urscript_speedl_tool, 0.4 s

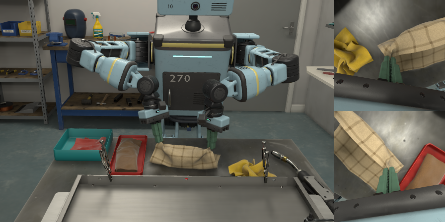R -25 564 1158, 20 96 -22, -73 -1 -68, 2. L 168 564 1109, 0 100 -1, -69 0 72, 2. Base. Camera 659, 0 36 93, 100 -1 0

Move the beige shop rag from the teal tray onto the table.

speedl(in_tool([-0.051, -0.061, 0.014, -0.05, 0.09, 0.18]), a=5) # right
rq_move(244) # right
speedl(in_tool([-0.065, 0.042, 0.027, 0.00, -0.01, 0.24]), a=5) # left
rq_move(255) # left
set_base([0.000, 0.000, 0.000])
